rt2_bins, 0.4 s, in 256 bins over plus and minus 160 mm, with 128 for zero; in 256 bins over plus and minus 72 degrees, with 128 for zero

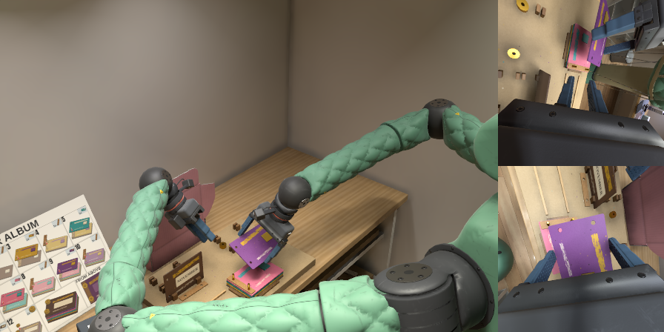R 689 207 966, 27 44 -86, 87 27 42, 99. L 738 333 1014, -39 -48 -79, -80 -25 55, 26. Camera -368 818 1942, 75 -42 -51, -50 -87 -2

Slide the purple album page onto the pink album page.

0 122 130 100 120 154 128 48 125 177 109 136 100 127 196
